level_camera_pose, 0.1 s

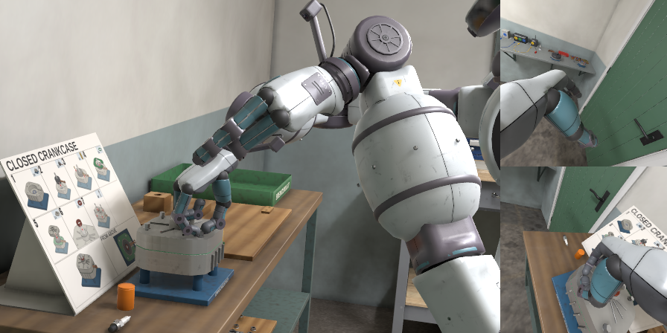R -71 397 1478, 1 100 -1, -86 1 -50, 0, tips 24 45 132, 27 70 136, 9 55 87. L -34 148 997, -78 61 14, 14 -4 99, 68, tips 21 2 153, 21 -118 155, 9 -54 93. Base. Camera 1380, 1 17 99, 100 -7 0
R482599620501600499414501450000t500500500i500500500m500500500 L492537499422561514514496599068t500500500i500500500m500500500 B500500500

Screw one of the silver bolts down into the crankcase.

R483599620500600499401500488000t500505498i501492496m500500498 Lt500499500
